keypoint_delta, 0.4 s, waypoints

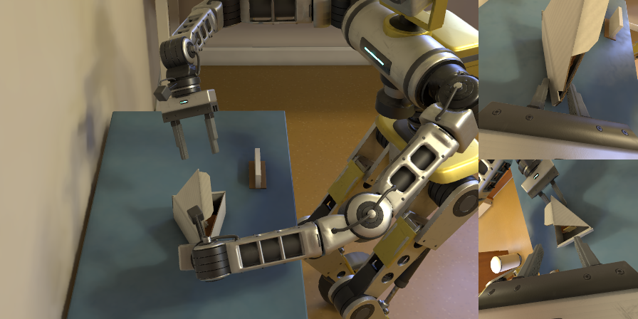R -80 906 1134, 22 81 -55, -93 33 12, 59. L -65 1047 981, -10 66 74, 99 0 13, 34. Base. Camera 1835, 0 63 77, 100 0 0

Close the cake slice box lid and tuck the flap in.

R483499437519510535523519538 L500503500496502499506502500 B500500500
